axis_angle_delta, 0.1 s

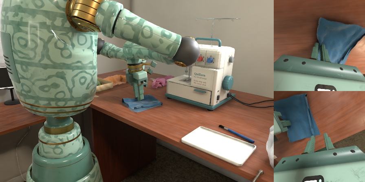R 330 -135 83, 14 -2 -99, -11 -99 1, 30. L 413 -11 17, -1 0 -100, -13 -99 0, 9. Base. Camera -243 -908 416, 56 77 -31, 81 -59 0

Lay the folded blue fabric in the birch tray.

right position: 0.0 0.0 0.0; rotation: 0.04 0.96 -0.27 0.1
left position: 0.0 -0.2 0.0; rotation: 0.95 0.28 -0.12 0.1; gripper: 0.6
